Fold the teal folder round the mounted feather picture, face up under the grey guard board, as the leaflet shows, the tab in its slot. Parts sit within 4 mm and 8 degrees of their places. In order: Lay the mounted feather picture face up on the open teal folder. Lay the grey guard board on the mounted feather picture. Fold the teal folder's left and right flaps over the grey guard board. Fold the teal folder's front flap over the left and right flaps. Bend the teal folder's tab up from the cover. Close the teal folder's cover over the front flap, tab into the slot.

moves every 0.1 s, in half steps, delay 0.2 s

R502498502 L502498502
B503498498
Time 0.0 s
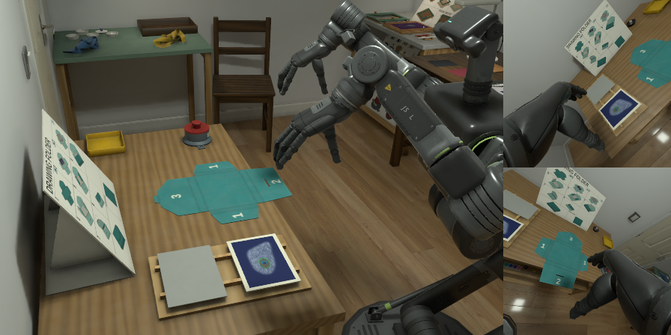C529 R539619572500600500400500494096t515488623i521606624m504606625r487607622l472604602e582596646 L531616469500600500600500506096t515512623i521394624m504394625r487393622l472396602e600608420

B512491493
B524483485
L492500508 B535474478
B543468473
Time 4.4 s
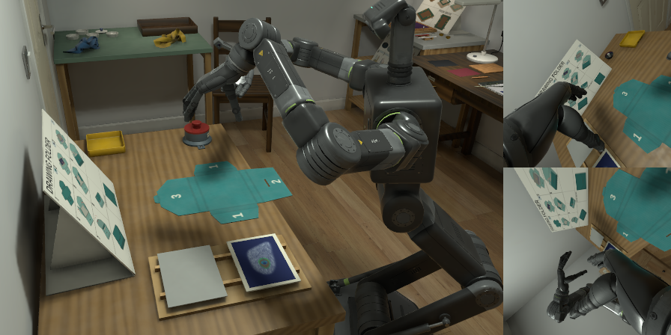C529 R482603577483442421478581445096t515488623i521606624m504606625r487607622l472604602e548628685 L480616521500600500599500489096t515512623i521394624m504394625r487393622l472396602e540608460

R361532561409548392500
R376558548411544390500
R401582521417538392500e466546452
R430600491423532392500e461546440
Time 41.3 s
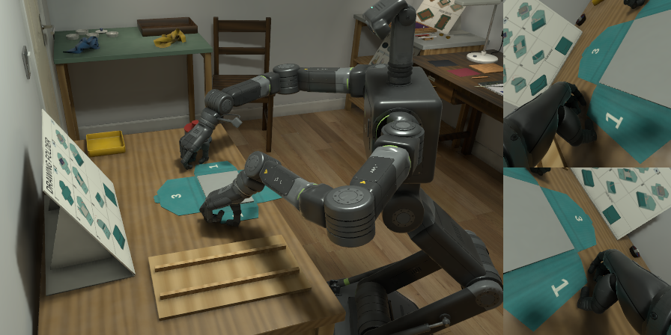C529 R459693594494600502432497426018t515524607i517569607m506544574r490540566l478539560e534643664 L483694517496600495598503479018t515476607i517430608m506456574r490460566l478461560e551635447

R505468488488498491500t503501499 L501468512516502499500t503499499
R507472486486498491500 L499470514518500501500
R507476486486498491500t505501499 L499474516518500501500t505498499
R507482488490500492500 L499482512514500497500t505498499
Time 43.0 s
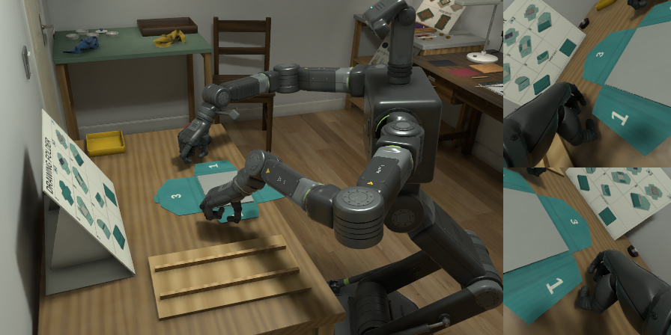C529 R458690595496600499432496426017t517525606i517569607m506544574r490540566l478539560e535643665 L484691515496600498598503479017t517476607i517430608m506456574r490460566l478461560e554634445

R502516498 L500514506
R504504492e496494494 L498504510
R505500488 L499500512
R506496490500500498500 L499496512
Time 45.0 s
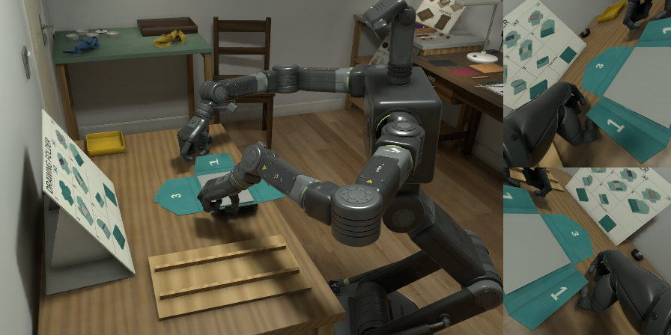C529 R460686591503600491433496426017t518524606i517569607m506544574r490540566l478539560e534642663 L482686520497600509598505478018t517476606i517430608m506456574r490460566l478461560e554633446

hold
R500498506t498500500 Lt498501500
Lt497501500
hold
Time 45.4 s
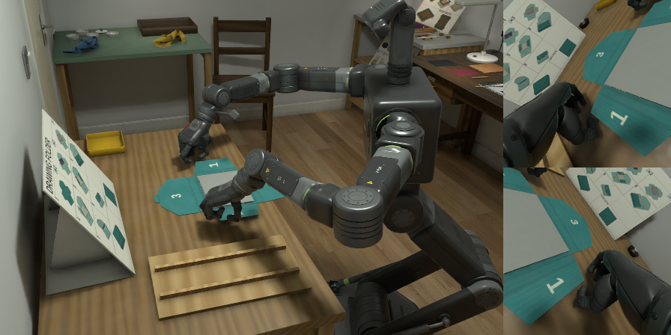C529 R458690595496600499432497426017t519524607i517569607m506544574r490540566l478539560e535642665 L484690515497600499598503479016t520474606i517430608m506456574r490460566l478461560e555634445

R502506502502500502500t499500500 L502508502498500500500
R504524502504500504500 L502524504494500502500
R506530496504500506500 L500528510492500502500
R509518486 L497516520
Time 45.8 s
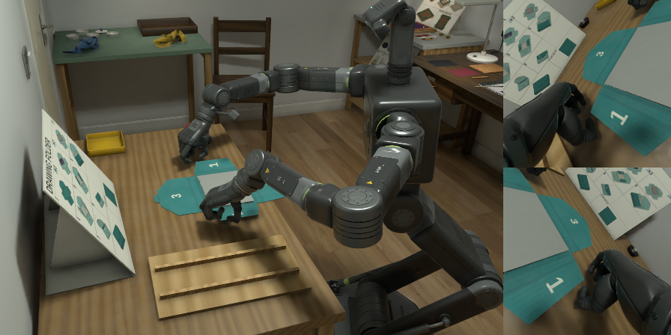C529 R458691595495600500432497426017t517524607i517569607m506544574r490540566l478539560e535643665 L484692515496600498598503479017t517475606i517430608m506456574r490460566l478461560e554635446

R509488480496500498500 L493490524504502500500
R509464482485500489500e494488492 L495464520516502499500
R507444482477498481500 L495444520530502499500
R509440476471498477500 L495440524538502498500
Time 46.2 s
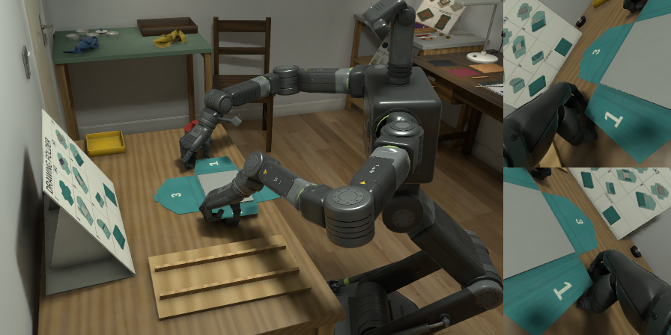C529 R460692592497600498432496426017t517524607i517569607m506544574r490540566l478539560e534643664 L483692519496600500597504478017t517475606i517430608m506456574r490460566l478461560e552635447

R514448465471498473500 L492446536540502496500
R516458457473498473500 L486456545538502494500
R519472445475498473500 L483470557536502492500
R523486433479498473500 L479486571534502490500e463500522
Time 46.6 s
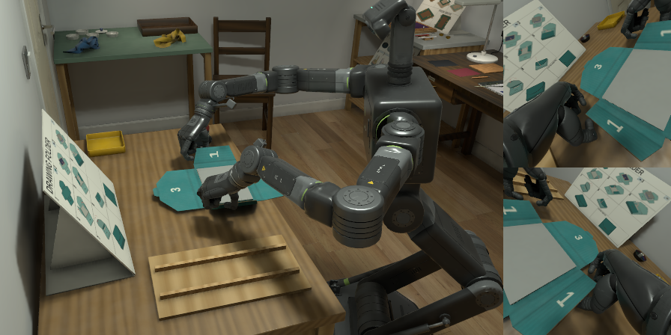C529 R462682585513597480432493427017t517524607i517569607m506544574r490540566l478539560e533643661 L481682525499597524597507478017t516475606i517430608m506456574r490460566l478461560e554634446

R524504427485498477500t501500499 L480506575525502489500t501501500e452508532
R525520429495498482500 L479520573515500489500e444512541
R521536441501500488500 L483536563506500490500e448518541
R518546455 L486546551502500492500e456518536
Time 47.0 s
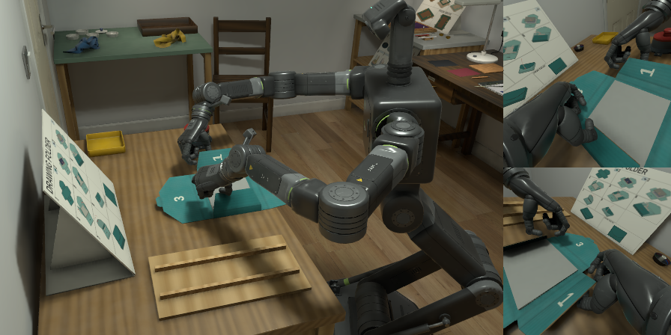C529 R467682572528591470433496426017t517524606i517569607m506544574r490540566l478539560e530645652 L477682539506591541597503478018t517476606i517430608m506456574r490460566l478461560e546635451

R513544469504502496500 L492544534500500494500t500499500
R509534482506500496500 L497536522498500494500
R506520492506500496500 L500520510498498494500
Rt500500501
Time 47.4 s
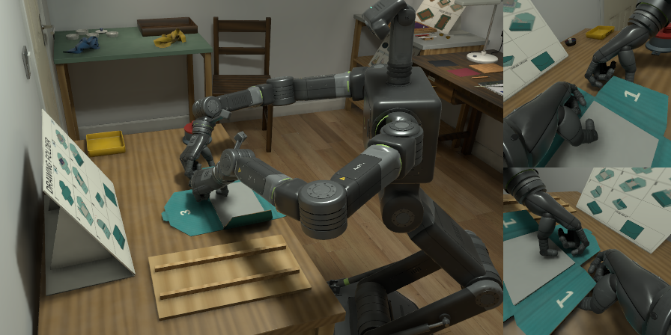C529 R469690564532591472432501426017t517524606i517569607m506544574r490540566l478539560e529648646 L475690547511591541597498478018t517476606i517430608m506456574r490460566l478461560e539638457

hold
hold
R502498504502500504500 L502478502
R500496504506498510500t500501500 L504456498500498500500
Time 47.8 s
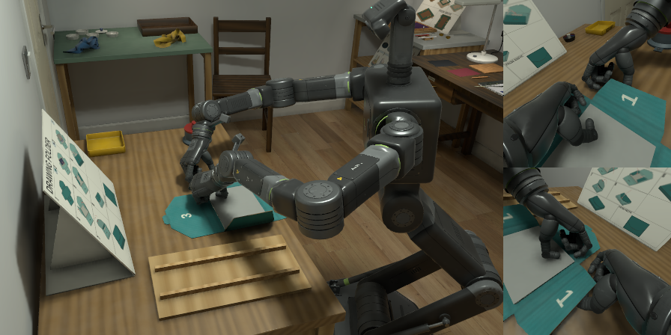C529 R469691564533591474432503426018t517524607i517569607m506544574r490540566l478539560e529648645 L475691547512591541598496479017t517476606i517430608m506456574r490460566l478461560e538639458

R500496504509498512500 L515426481496488500500
R500494504507498514500 L534414458494476500500
R502496506507498514500 L553420431492468502500
R502496506507498514500 L566440415492464502500
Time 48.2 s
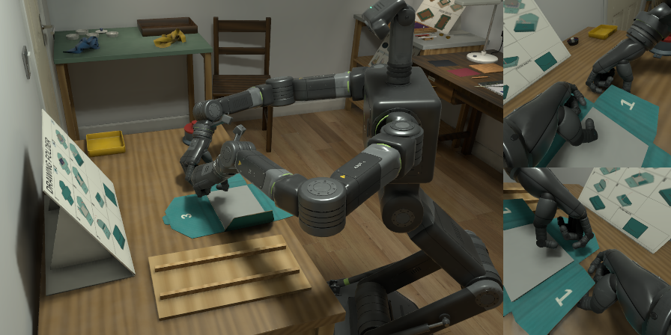C529 R469691565527594478433502426017t517525607i517569607m506544574r490540566l478539560e529647646 L477680544509591540599496486017t517476606i517430608m506456574r490460566l478461560e541634455

R502496504509498512500e498484506 L573462404492464502500
R500496504507498512500 L575476398492464500500
R500496504507496514500 L575490396492466500500
R500496506507498514500 L573500396492466500500
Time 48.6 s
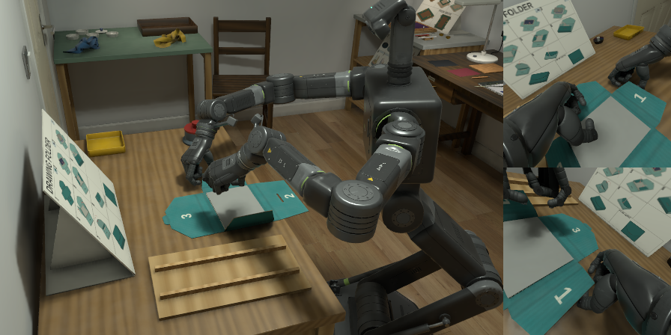C529 R468691565520597483434500425017t517525607i517569607m506544574r490540566l478539560e529645648 L489672526498593537600498509017t517476606i517430608m506456574r490460566l478461560e558631444

R500496506509498514500t500500499 L571518400492466500500
R500496506509498512500 L564534409492466500500
R500498504507496512500t499499499 L541560444494478498500
R500498504507498512500 L513576487
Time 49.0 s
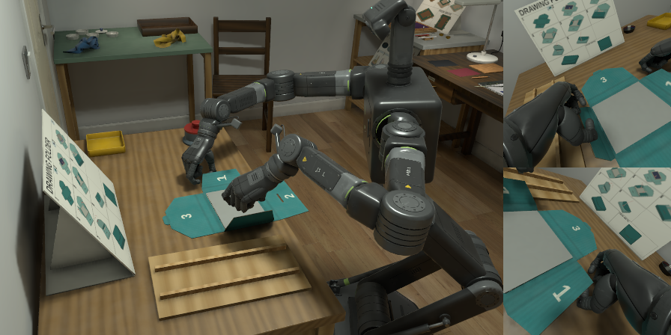C529 R468691566511599489435499424017t517525606i517569607m506544574r490540566l478539560e529643650 L502675506490595531595500532017t517476606i517430608m506456574r490460566l478461560e579631436

R500498506507498514500 L497574516
R500496506507498514500 L491556524
R497496516 L489528531
R495496528502502504500t501500500 L486510539
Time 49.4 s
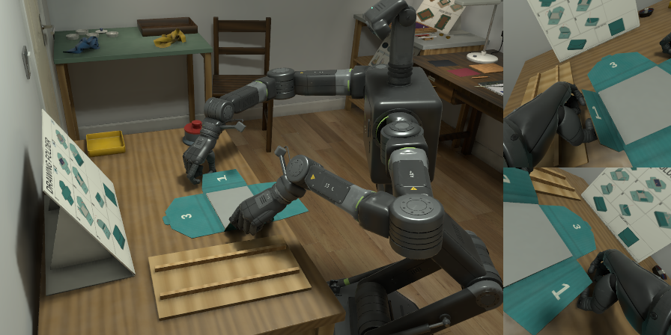C529 R467691567503600493437497423018t516524606i517569607m506544574r490540566l478539560e529642651 L503688506490595529594499535017t517476606i517430608m506456574r490460566l478461560e578633437

R488498549500504500500 L479498553500502502500e433506519
R483498567500504500500 L469496566500504502500e417502528
R476500581500506500500 L464496576498506500500
R476498583500506500500e516498539 L464498578498506500500
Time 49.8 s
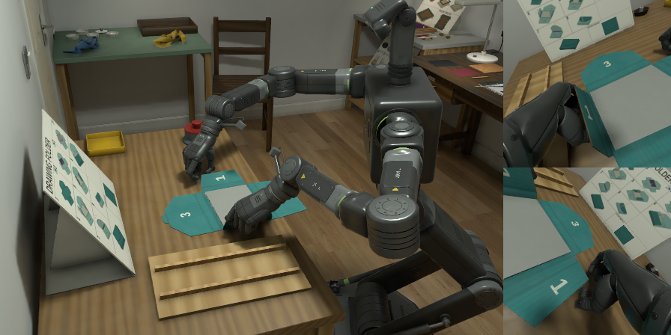C529 R465691575502600494436496424018t517524606i517569607m506544574r490540566l478539560e531642656 L499690514489595530594500534017t517475606i517430608m506456574r490460566l478461560e566634440

R478498577500506500500e514496533 L467498572500506500500
R483496567500504500500 L473498559
R490498543 L484496539500504500500
R497496518
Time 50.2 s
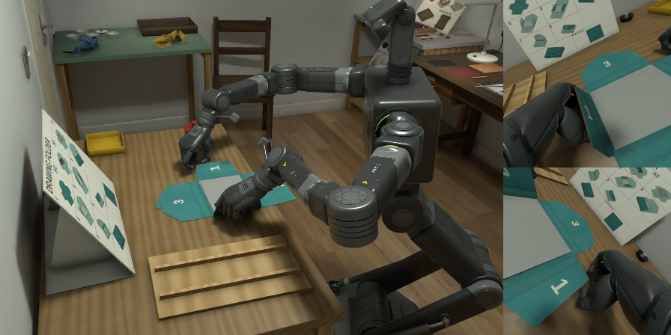C529 R460691590501600494433497426018t517524606i517569607m506544574r490540566l478539560e533642663 L492690528491595529595500531017t517475606i517430608m506456574r490460566l478461560e550635448

hold
hold
hold
hold
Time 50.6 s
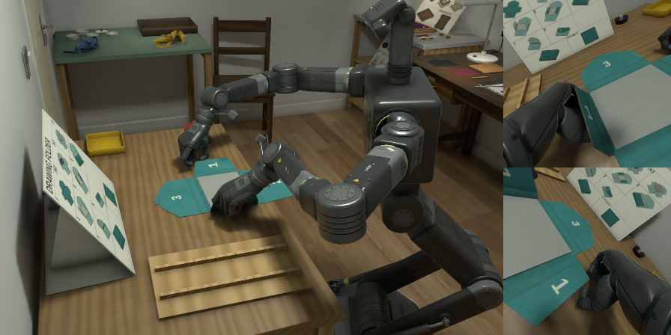C529 R460691592501600494433497426018t517524606i517569607m506544574r490540566l478539560e534642664 L491689530491595529595500530017t517475606i517430608m506456574r490460566l478461560e548635450

R498508502504498504500 L502500502500498500500
R494514500506498508500 L504500502500496500500
R498514492506498508500 L504500502500496500500
R505500484 L502500504
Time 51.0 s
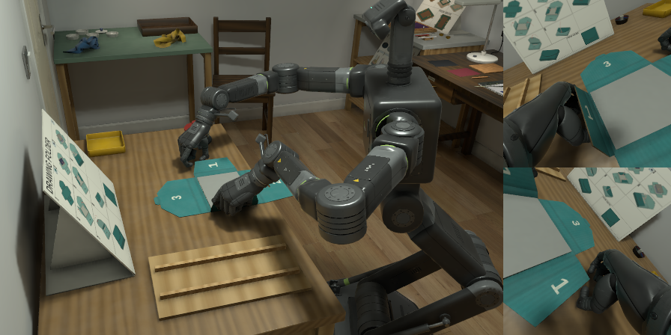C529 R459693592499600496433497425018t517524606i517569607m506544574r490540566l478539560e534642663 L491690530491595529595500531017t517475606i517430608m506456574r490460566l478461560e547635450

R509480482494498496500 L500500506
R509462484486498491500 L500500508
R509454482477498483500 L500500508
R511456475475498479500t500501501 L500498510
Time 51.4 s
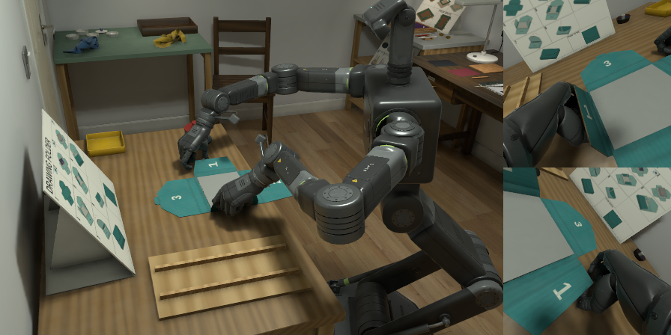C529 R460690589501600494434496425018t517524606i517569607m506544574r490540566l478539560e533642662 L491690531491595529595500532017t517475606i517430608m506456574r490460566l478461560e547636450

R514460463475498475500 L500498508
R518464453477498473500 L500498506
R523474441479498473500 L500498504t500501501
R525486433481498473500e486504455
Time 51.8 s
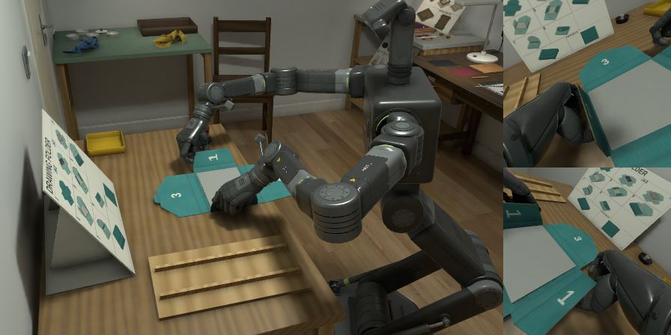C529 R462683582516596478434493425018t516524607i517569607m506544574r490540566l478539560e531643658 L491690532491595529595500532017t517475606i517430608m506456574r490460566l478461560e546636451

R527504433489500479500 L500498504
R523520437499500486500
R521538447504500492500
R516548461504500496500t502501499
